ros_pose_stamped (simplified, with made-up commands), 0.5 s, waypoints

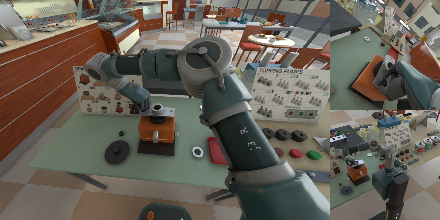R 481 146 199, 0 -1 -100, 3 -100 1, 8, tips 16 31 124, 16 64 125, 6 43 72, -10 40 63, -21 39 56. Base. Head 6 46. Camera 135 9 556, 69 7 -72, 10 -99 0
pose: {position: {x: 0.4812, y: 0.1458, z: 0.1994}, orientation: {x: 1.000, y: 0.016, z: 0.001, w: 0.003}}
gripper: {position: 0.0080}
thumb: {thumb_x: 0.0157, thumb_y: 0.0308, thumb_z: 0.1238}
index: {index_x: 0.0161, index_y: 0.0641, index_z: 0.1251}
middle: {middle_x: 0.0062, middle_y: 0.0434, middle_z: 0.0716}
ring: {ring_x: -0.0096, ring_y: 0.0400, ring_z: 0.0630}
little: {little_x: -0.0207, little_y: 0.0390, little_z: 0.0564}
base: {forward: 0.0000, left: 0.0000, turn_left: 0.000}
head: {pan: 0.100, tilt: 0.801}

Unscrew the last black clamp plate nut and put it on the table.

pose: {position: {x: 0.4807, y: 0.1445, z: 0.2003}, orientation: {x: 0.914, y: 0.406, z: -0.001, w: 0.000}}
gripper: {position: 0.0000}
thumb: {thumb_x: 0.0184, thumb_y: 0.0616, thumb_z: 0.1106}
index: {index_x: 0.0215, index_y: 0.0329, index_z: 0.1107}
middle: {middle_x: 0.0062, middle_y: 0.0436, middle_z: 0.0667}
ring: {ring_x: -0.0095, ring_y: 0.0404, ring_z: 0.0580}
little: {little_x: -0.0205, little_y: 0.0391, little_z: 0.0533}
